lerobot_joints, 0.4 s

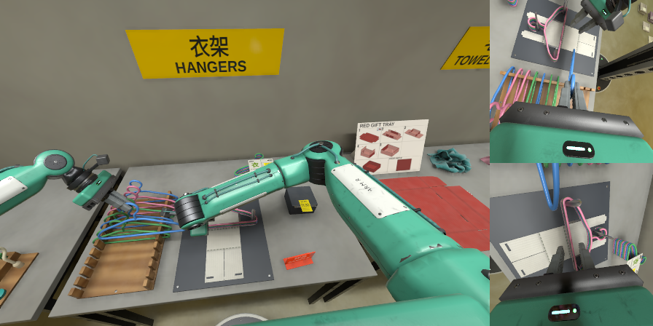R joints 78 3 -104 104 53 -86 17, 480 103 151, 39 -1 -92, 92 0 39, 30. L joints 53 72 -58 105 113 -80 -59, 496 335 257, -13 -57 -81, -99 -1 17, 6. Torso joints 755. Base. Camera 138 -6 743, 73 -8 -68, -11 -99 0
{"right_j1.pos": 78.5, "right_j2.pos": 3.1, "right_j3.pos": -104.2, "right_j4.pos": 103.8, "right_j5.pos": 52.5, "right_j6.pos": -85.5, "right_j7.pos": 16.7, "right_grip.pos": 27, "left_j1.pos": 53.4, "left_j2.pos": 71.5, "left_j3.pos": -57.6, "left_j4.pos": 105.4, "left_j5.pos": 113.4, "left_j6.pos": -79.8, "left_j7.pos": -58.9, "left_grip.pos": 5, "t1.pos": 754.7, "forward.pos": 0.0, "left.pos": 0.0, "turn_left.pos": 0.0}

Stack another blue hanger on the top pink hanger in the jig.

{"right_j1.pos": 81.9, "right_j2.pos": -5.9, "right_j3.pos": -106.2, "right_j4.pos": 108.1, "right_j5.pos": 44.0, "right_j6.pos": -96.9, "right_j7.pos": 27.9, "right_grip.pos": 27, "left_j1.pos": 59.6, "left_j2.pos": 55.4, "left_j3.pos": -60.1, "left_j4.pos": 94.0, "left_j5.pos": 116.0, "left_j6.pos": -92.3, "left_j7.pos": -44.8, "left_grip.pos": 0, "t1.pos": 754.7, "forward.pos": -0.1, "left.pos": 0.1, "turn_left.pos": 0.0}
